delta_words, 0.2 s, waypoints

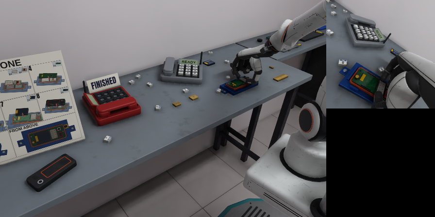R 376 592 1101, -5 100 -3, -58 -1 81, 20, tips 24 37 155, 24 96 157, 9 62 104, -14 58 90, -31 56 79. Base. Camera 616, 1 56 83, 100 -2 0

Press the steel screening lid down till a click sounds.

R right 0 open 1t500500500i500500500m500500502r500500503l501500503 B500500500
